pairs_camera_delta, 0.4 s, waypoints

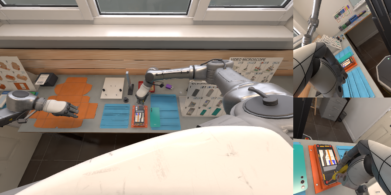R -25 28 807, -1 50 86, -69 62 -37, 4, tips 17 42 133, 25 61 135, 7 62 134, -11 36 73. L -409 108 622, 30 47 83, -95 15 26, 0, tips 23 -48 87, 19 -50 134, 6 -47 80, -11 -44 71. Base. Head -18 60. Camera 834, 0 -50 -87

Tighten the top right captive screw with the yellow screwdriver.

R: position x=-1 y=+0 z=-3 rotation rx=-1.1 ry=-24.9 rz=-44.3 grip=-4 thumb thumb_x=+4 thumb_y=+19 thumb_z=-8 index index_x=-1 index_y=-9 index_z=-3 middle middle_x=-1 middle_y=-10 middle_z=-5 ring ring_x=+0 ring_y=+0 ring_z=+0 | L: position x=-1 y=+0 z=+0 rotation rx=+0.0 ry=+0.0 rz=+0.0 thumb thumb_x=+0 thumb_y=+0 thumb_z=+0 index index_x=-1 index_y=-1 index_z=+0 middle middle_x=+0 middle_y=+0 middle_z=+0 ring ring_x=+0 ring_y=+0 ring_z=+0 | base forward=+0 left=+0 turn_left=+0.0 | head pan=+0.1 tilt=+0.0
